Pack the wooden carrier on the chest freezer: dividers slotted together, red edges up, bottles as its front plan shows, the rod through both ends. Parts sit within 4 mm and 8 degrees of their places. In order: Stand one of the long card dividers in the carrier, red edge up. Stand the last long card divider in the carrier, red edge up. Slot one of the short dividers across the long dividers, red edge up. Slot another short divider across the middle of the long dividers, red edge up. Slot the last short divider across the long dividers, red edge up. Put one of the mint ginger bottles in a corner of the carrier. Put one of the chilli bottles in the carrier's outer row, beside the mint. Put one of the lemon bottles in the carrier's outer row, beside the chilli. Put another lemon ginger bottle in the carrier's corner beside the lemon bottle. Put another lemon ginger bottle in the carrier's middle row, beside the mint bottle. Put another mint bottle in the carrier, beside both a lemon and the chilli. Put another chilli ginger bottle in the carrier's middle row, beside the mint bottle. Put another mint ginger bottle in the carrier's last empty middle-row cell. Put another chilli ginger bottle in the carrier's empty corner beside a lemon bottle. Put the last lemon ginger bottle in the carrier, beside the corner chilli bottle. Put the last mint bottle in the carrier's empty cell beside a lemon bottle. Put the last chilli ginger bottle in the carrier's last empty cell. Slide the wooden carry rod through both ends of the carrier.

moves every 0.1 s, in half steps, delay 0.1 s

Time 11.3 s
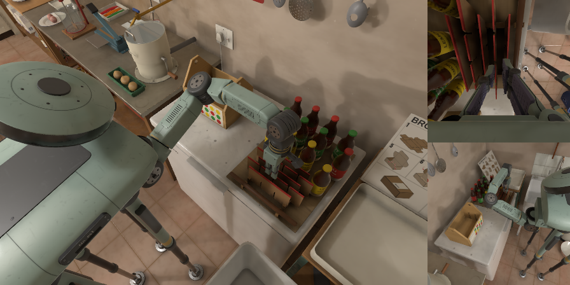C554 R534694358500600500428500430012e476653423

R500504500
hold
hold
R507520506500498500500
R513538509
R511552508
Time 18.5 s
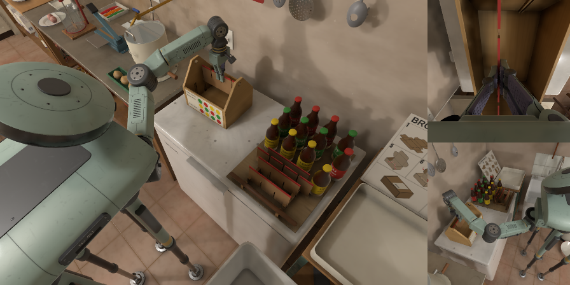C554 R491695486500600500432500427001e413658447

R500556500
R500544500
R500536500
R500528500
R500514500
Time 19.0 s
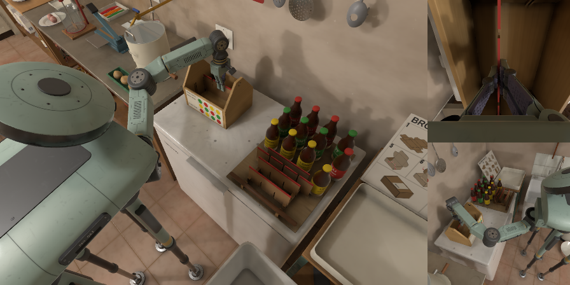C554 R491709486500600500432500427001e411664449

R500504500
hold
hold
R500500500500500500510
R500500500500500500507
hold
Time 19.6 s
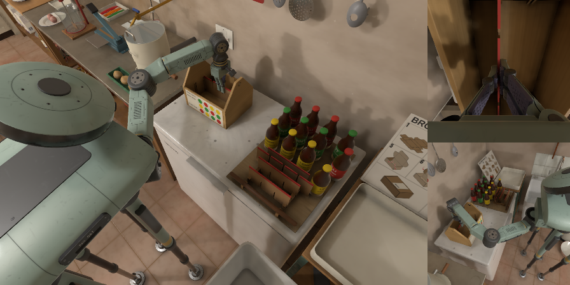C554 R491710486500600500432500427005e410665449

hold
R500484500
R502458499
R504434494
R507422481
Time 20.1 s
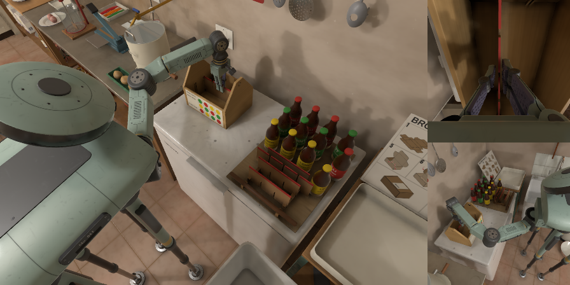C554 R491707486500600500432500427013e411663449

R511420462
R517418437
R520416422
R521416419
R523418418497502499500
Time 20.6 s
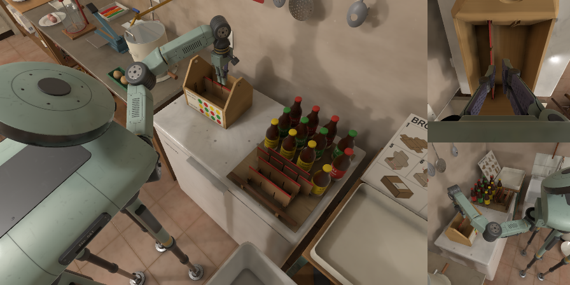C554 R494686475500600500432500427013e414652445

R528424418
R534442413
R541464405
R548490400500502500500
R553510397
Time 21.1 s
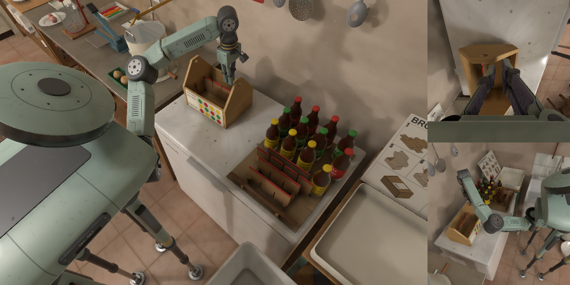C554 R502669452500600500431500427013e420642441

R555526401
R554536404498500501500
R555540401e560520505
R556538403e566524504
R555536405499502498500
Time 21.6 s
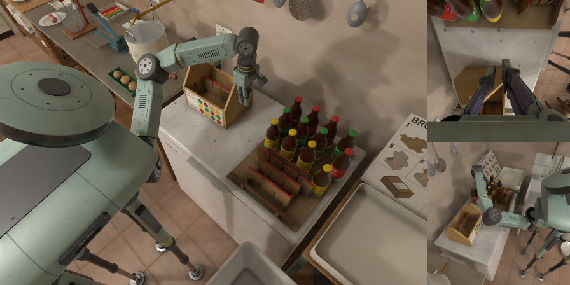C554 R516675425500600500431500428013e432642439

R555536401
R554534399
R557536400e584528482
R558538402500502500500e589534478
R556538403e583524470
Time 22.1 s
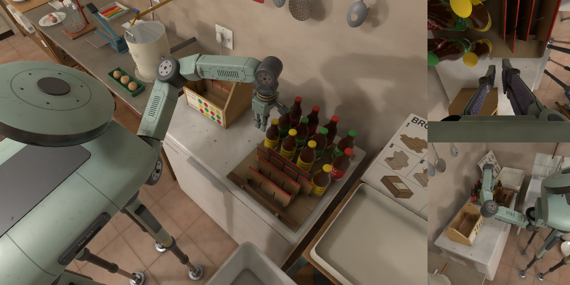C554 R531684399500600500430500428013e451645435

R555536401e576510460
R552534405
R544534420
R534532442
R521526466
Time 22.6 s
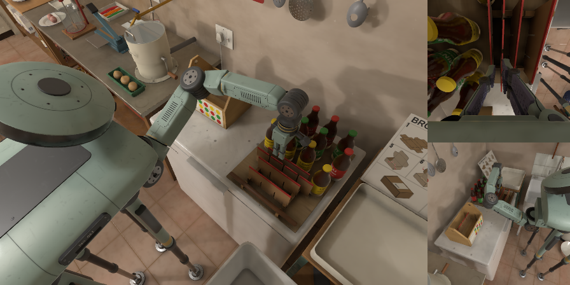C554 R544694375499600500429500429013e471649425

R509512487
hold
hold
hold
R498518501
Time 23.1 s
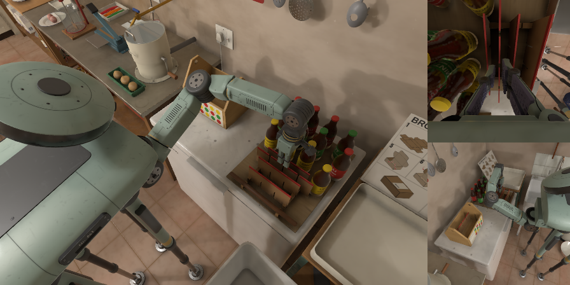C554 R547697370500600500430500429013e475650422

R496536500
R496548502
R500546500
R500540500
R500530500
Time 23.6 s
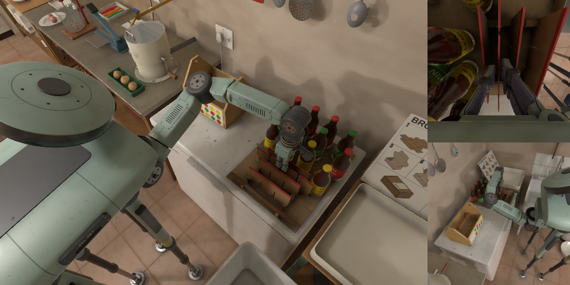C554 R547706370500600500430500429013e475654424

R500516500
hold
hold
R500500500500502500487
hold
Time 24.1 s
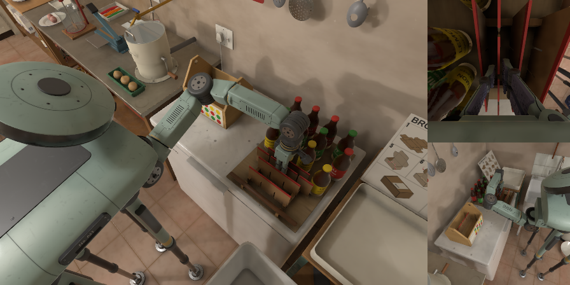C554 R547710370500600500429500429013e475655425

hold
hold
hold
hold
hold
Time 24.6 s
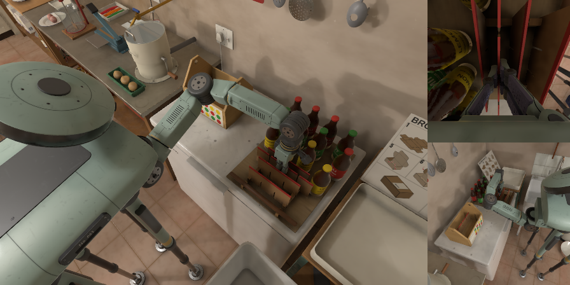C554 R547710370500600500429500430002e475656425

hold
hold
hold
R500472500
R500442500
